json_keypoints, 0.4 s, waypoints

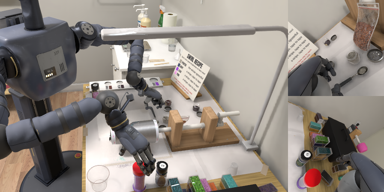R 615 -99 191, 1 -6 -100, 100 6 0, 96, tips 15 -12 123, 21 106 124, 4 106 125, -13 107 122, -28 104 102. L 414 354 35, 3 2 -100, -71 -71 -3, 11, tips 17 -28 106, 18 -65 108, 6 -43 74, -10 -40 66, -22 -39 60. Base. Camera 921 -549 811, -45 70 -56, 83 56 3
{"right": {"points": [614.3, -91.8, 311.0, 557.1, -102.5, 191.1, 672.9, -95.6, 191.4], "thumb": [14.9, -12.0, 123.1], "index": [21.1, 105.6, 124.2], "middle": [3.9, 106.3, 125.3], "ring": [-12.5, 106.7, 121.6], "little": [-28.1, 104.4, 102.2]}, "left": {"points": [410.8, 351.5, 154.6, 403.2, 343.2, 34.1, 424.9, 364.9, 35.2], "thumb": [17.4, -28.5, 106.2], "index": [17.7, -65.2, 108.1], "middle": [6.3, -43.3, 74.0], "ring": [-9.8, -40.2, 66.0], "little": [-21.6, -39.4, 59.7]}, "base": [0.0, 0.0, 0.000]}

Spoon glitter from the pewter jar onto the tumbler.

{"right": {"points": [614.4, -91.7, 311.0, 557.2, -102.4, 191.0, 673.0, -95.6, 191.3]}, "left": {"points": [410.9, 352.6, 117.5, 403.3, 344.4, -2.9, 424.9, 365.9, -1.9], "thumb": [17.1, -28.6, 106.8], "index": [17.6, -65.3, 108.1], "ring": [-9.8, -40.2, 66.7], "little": [-20.5, -39.3, 59.8]}}
